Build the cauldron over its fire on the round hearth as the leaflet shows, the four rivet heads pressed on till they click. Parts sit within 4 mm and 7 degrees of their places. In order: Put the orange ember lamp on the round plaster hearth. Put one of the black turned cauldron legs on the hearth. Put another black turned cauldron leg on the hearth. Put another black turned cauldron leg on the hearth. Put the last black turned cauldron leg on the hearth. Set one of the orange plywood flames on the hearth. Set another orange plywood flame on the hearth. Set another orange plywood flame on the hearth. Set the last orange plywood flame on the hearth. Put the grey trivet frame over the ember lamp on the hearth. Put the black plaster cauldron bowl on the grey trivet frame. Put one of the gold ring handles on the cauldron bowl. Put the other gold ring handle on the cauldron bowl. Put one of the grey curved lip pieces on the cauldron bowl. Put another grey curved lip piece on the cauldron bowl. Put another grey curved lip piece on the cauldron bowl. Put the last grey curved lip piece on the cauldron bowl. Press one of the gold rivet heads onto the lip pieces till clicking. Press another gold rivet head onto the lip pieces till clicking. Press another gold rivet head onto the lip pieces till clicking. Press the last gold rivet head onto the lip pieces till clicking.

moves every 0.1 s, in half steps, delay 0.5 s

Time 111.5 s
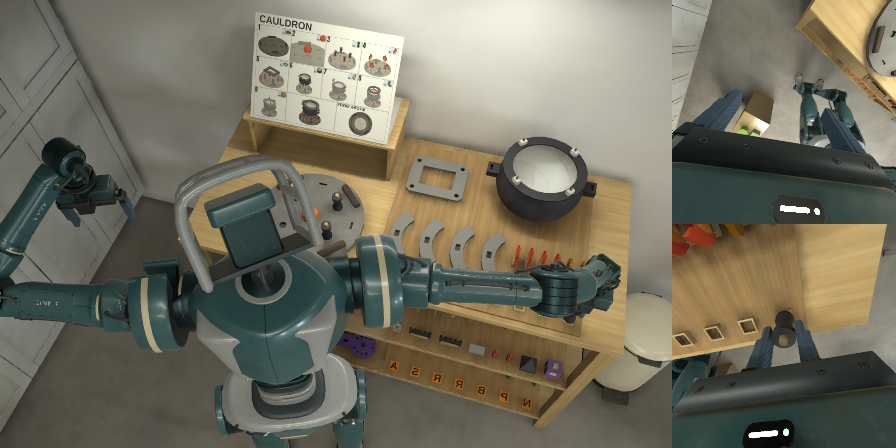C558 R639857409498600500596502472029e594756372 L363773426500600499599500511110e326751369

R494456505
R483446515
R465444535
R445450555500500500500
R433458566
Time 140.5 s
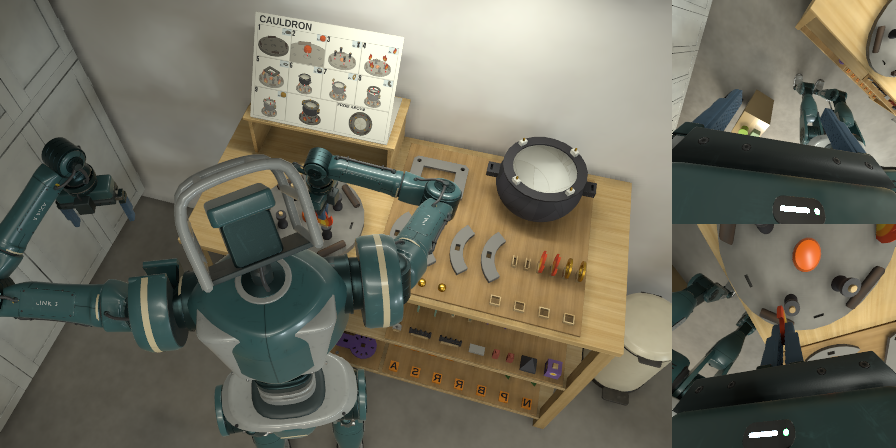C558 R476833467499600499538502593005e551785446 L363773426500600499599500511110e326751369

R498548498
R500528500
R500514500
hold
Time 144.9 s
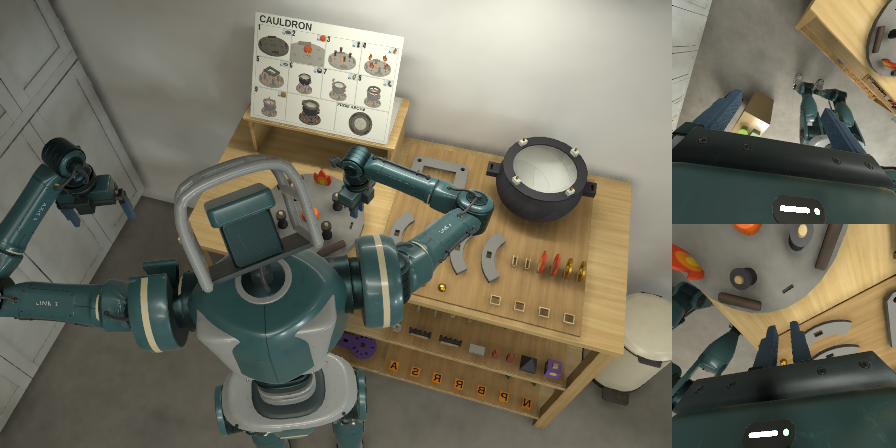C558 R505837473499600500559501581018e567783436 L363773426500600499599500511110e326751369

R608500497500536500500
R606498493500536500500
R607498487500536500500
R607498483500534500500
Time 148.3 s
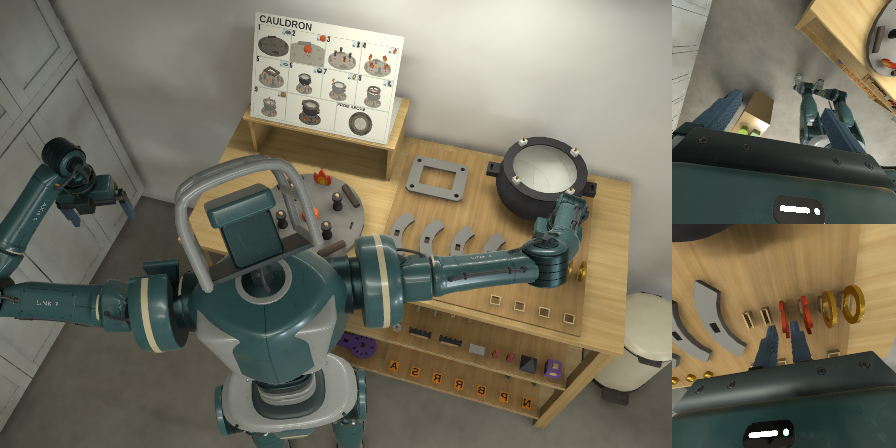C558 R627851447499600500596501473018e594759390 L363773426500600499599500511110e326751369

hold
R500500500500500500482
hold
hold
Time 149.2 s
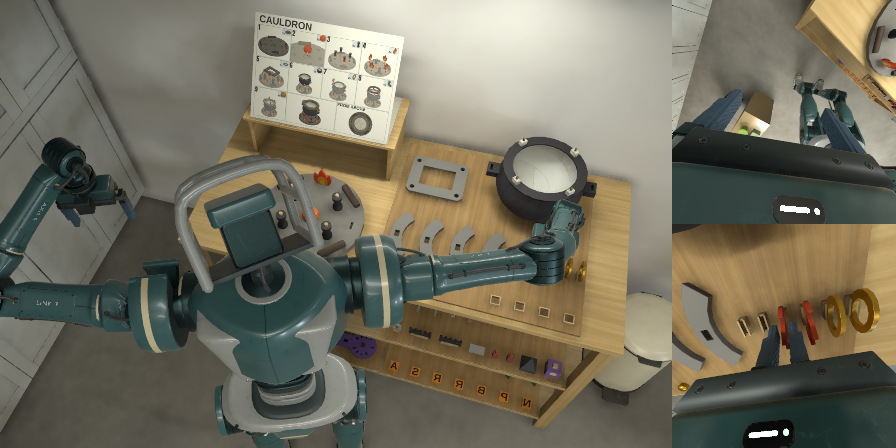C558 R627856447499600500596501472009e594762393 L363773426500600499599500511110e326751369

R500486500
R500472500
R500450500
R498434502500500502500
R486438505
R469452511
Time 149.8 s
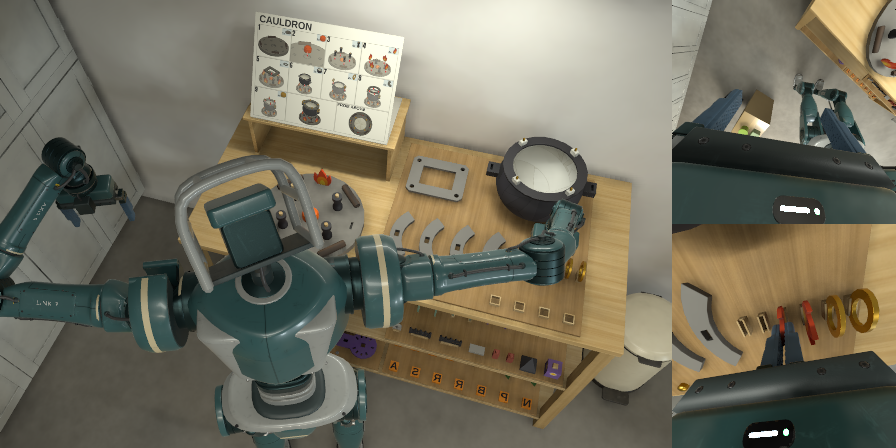C558 R627856447499600500596501472005e594762393 L363773426500600499599500511110e326751369

R441466519
R418478527
R402486531
R400492533
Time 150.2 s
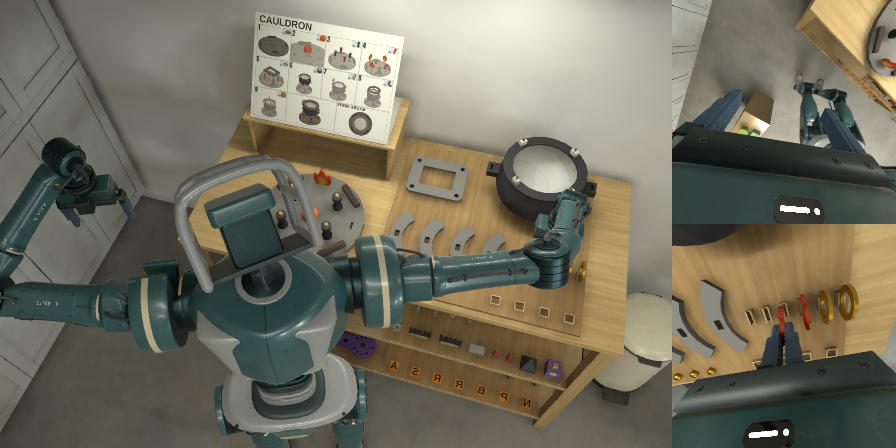C558 R626844447499600500596501473005e594758389 L363773426500600499599500511110e326751369

R400496531
R396498531
R396498533
R398498531
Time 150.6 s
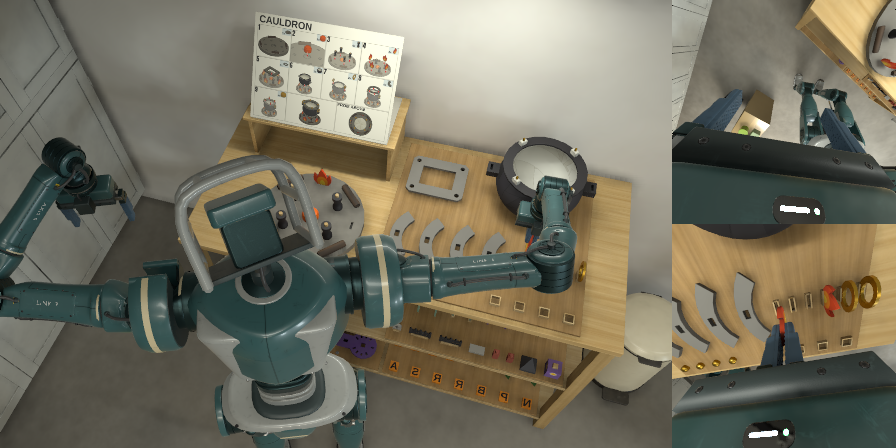C558 R612837452499600500596501473005e594754385 L363773426500600499599500511110e326751369

R398496531
R398496531
R396498529500500502500
R398498529
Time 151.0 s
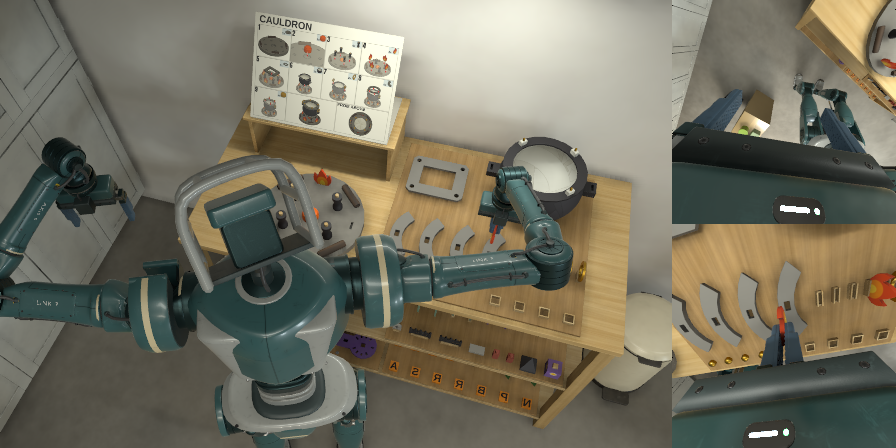C558 R589836459499600500596501473005e594756388 L363773426500600499599500511110e326751369

R398496529e479532562
R396496529
R398496529
R398498527
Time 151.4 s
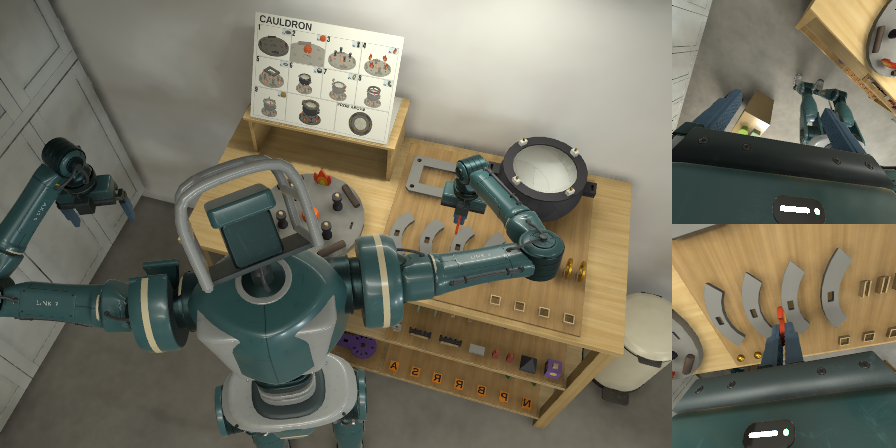C558 R567835465499600500596501473005e593762396 L363773426500600499599500511110e326751369

R396496527
R396496527
R398496527
R398496527
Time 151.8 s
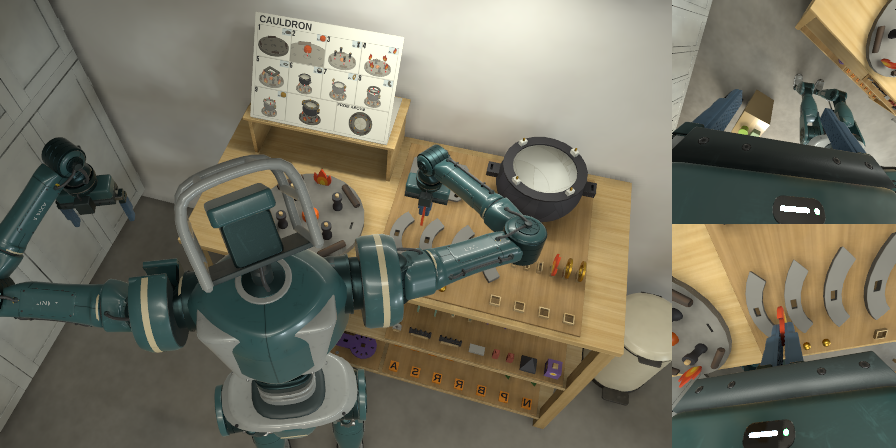C558 R544835472499600500596501473005e589770409 L363773426500600499599500511110e326751369

R398496525
R396496525e425512563
R398498525e423506557
R398496525
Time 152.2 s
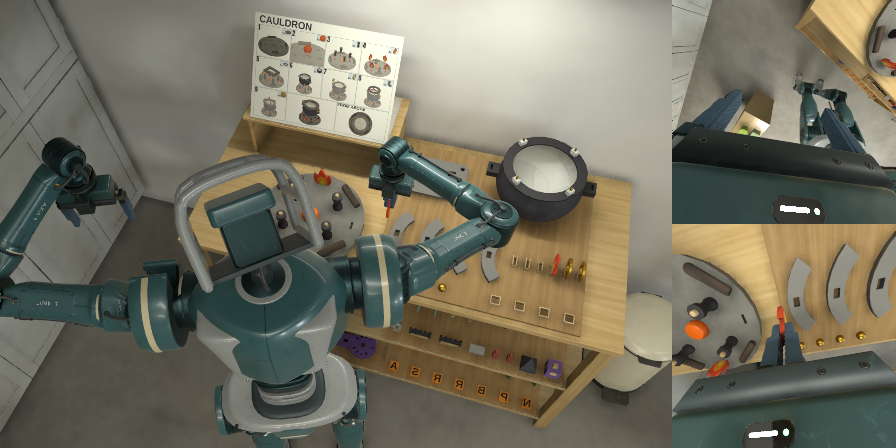C558 R521834478498600499596501473005e579778425 L363773426500600499599500511110e326751369

R398496523
R396498523
R398500525
R398500523
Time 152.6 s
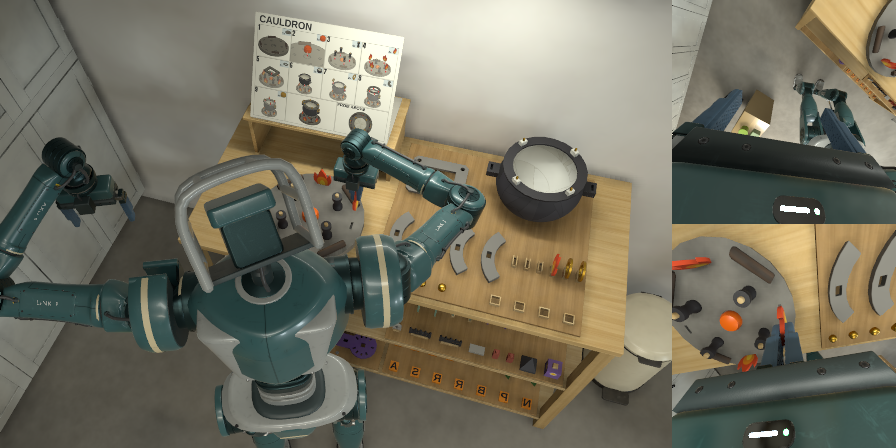C558 R498833484498600499596501473005e563783440 L363773426500600499599500511110e326751369

R398500523
R400500523
R403506520e398484509
R407514520e400484501
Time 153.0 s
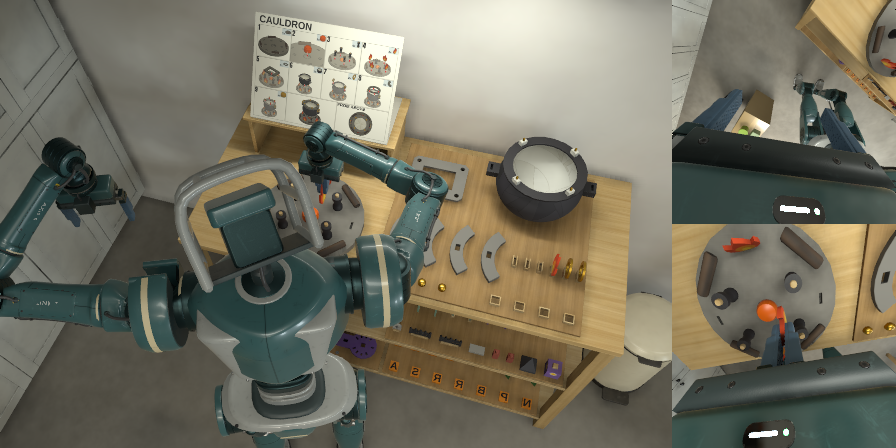C558 R475832489498600499596501473005e543784450 L363773426500600499599500511110e326751369

R425528517
R445546513
R469558509
R488560503
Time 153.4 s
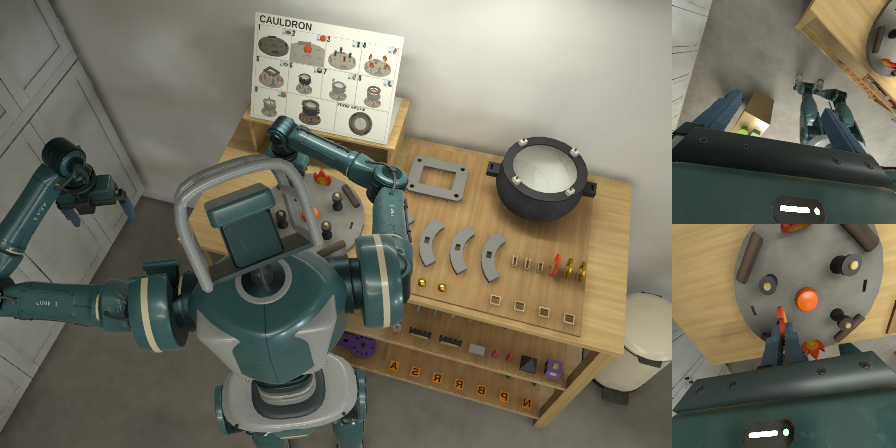C558 R453833494498600499596501473005e520783455 L363773426500600499599500511110e326751369

R498548500
R500530500
R500514500
hold
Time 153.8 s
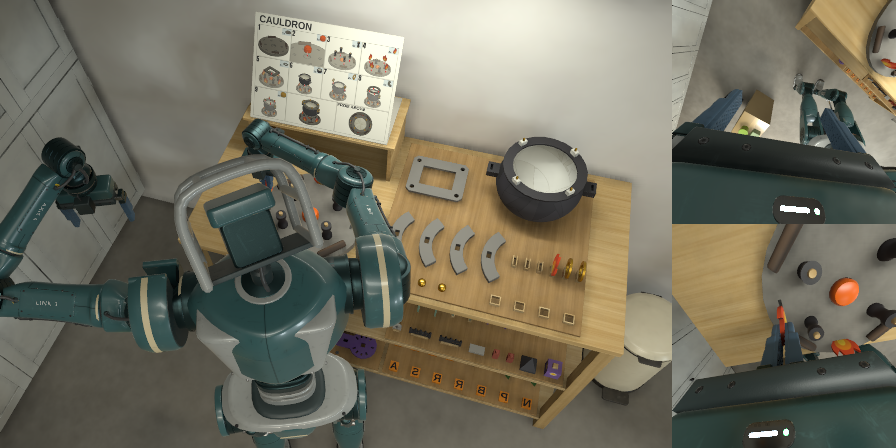C558 R437840497498600499596501473005e500782454 L363773426500600499599500511110e326751369

hold
hold
hold
R502502502
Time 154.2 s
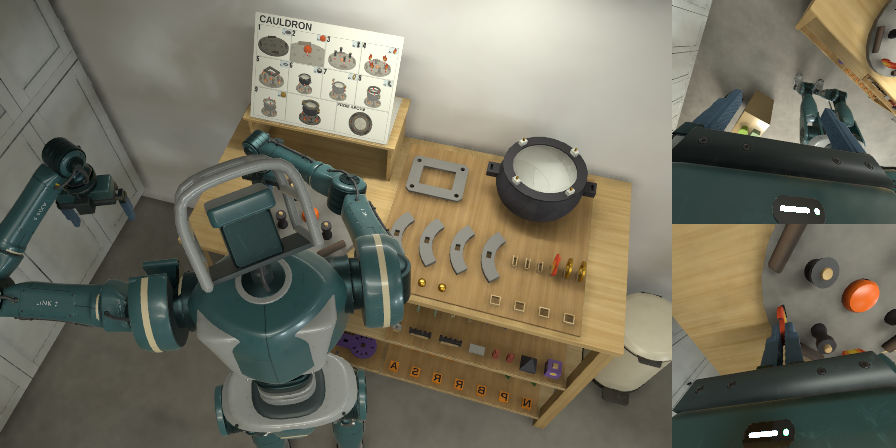C558 R437849497498600499596502473005e496786452 L363773426500600499599500511110e326751369

R502506504
R502510504
R500512502500500498500
R500512502
R500510500
R500512500
R500512500
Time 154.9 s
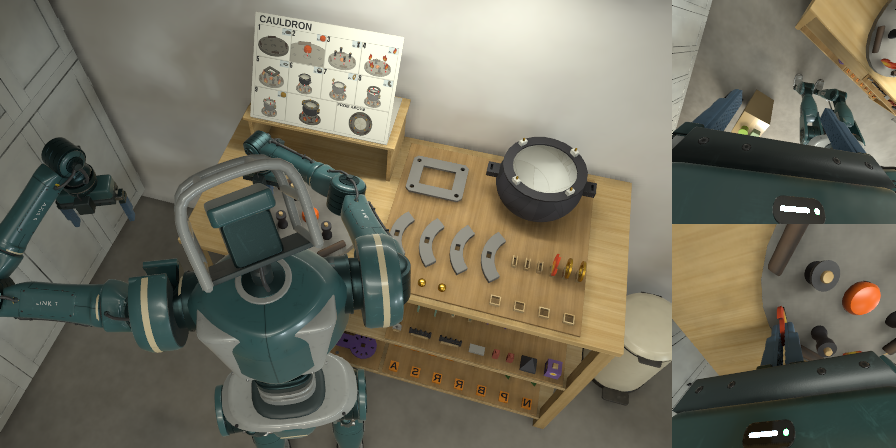C558 R437850498498600499596502473005e496786451 L363773426500600499599500511110e326751369

R500512500
R500510500
R500508500
hold
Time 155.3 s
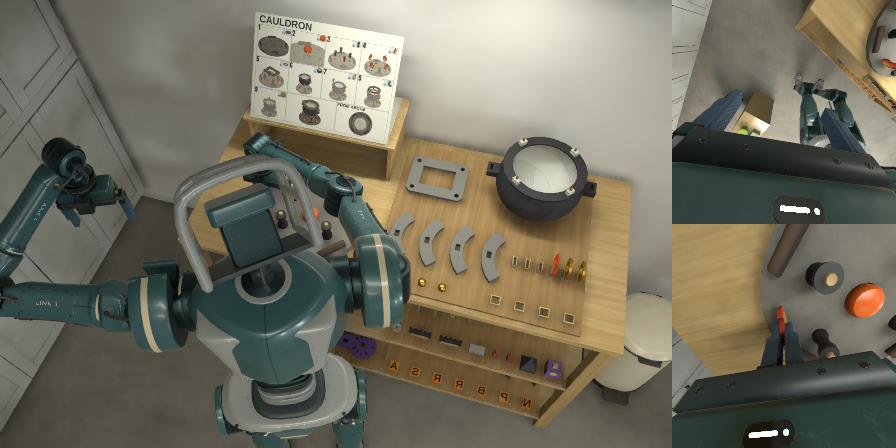C558 R437853498499600499596501473005e494787451 L363773426500600499599500511110e326751369

hold
R500504500500500500513
hold
hold
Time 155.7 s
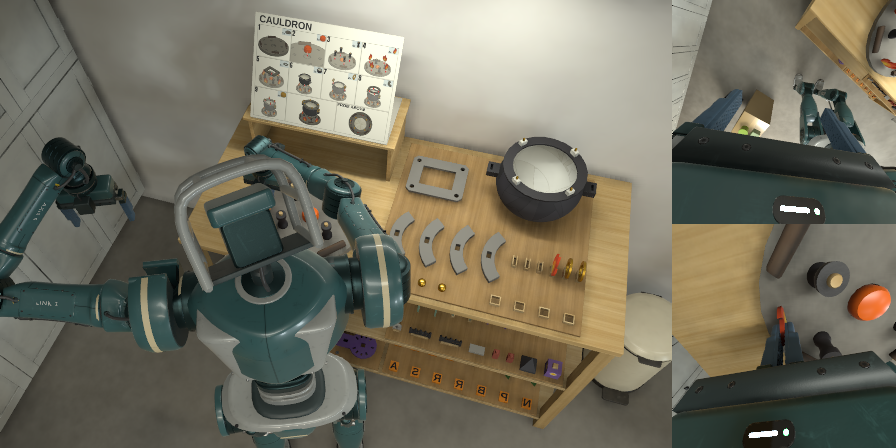C558 R437855498499600499596501473005e493788450 L363773426500600499599500511110e326751369

R500498500
hold
hold
R500488500
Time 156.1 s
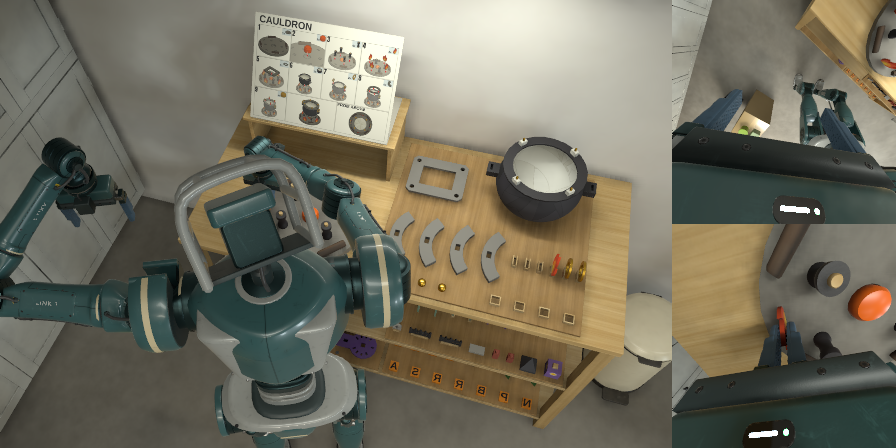C558 R437856498499600499596501473014e493788450 L363773426500600499599500511110e326751369

R500472500
R502450502
R504436500
R516440497
R532454493
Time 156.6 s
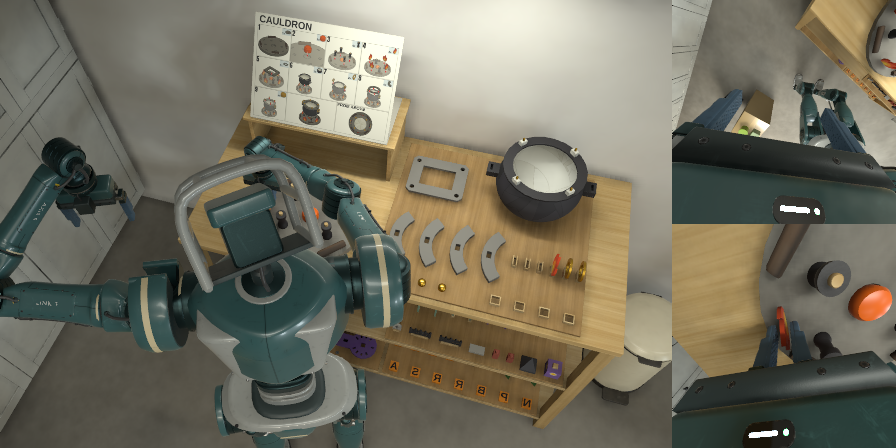C558 R437855498499600499596501473018e493788450 L363773426500600499599500511110e326751369

R561468487
R585480481e603508509
R599492479498502500500e612508500
R604498477
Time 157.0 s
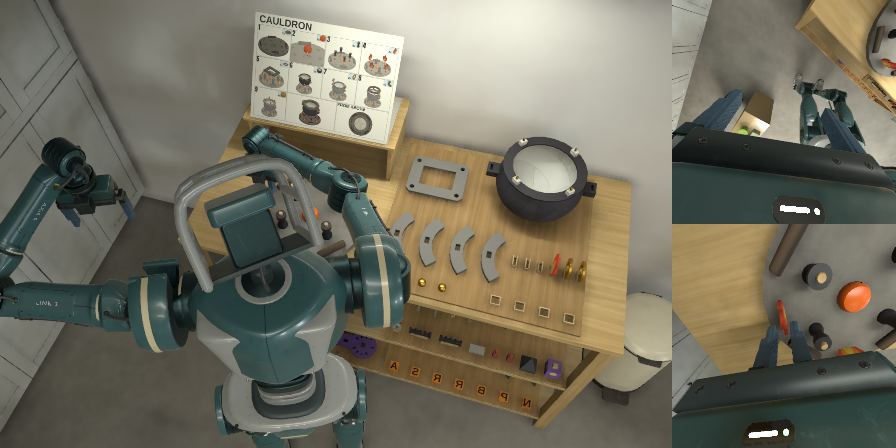C558 R438844498499600500596501473018e497785452 L363773426500600499599500511110e326751369

R604500475498500500500
R602502475
R602502475
R604502475
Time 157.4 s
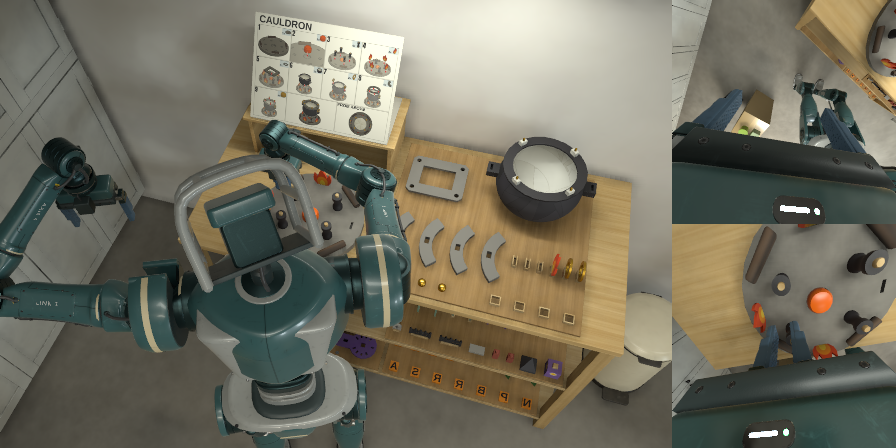C558 R453837495499600500596501473018e514785455 L363773426501600499599500511110e326751369

R602500475e593490460
R602500475e589484456
R602500475
R602500475
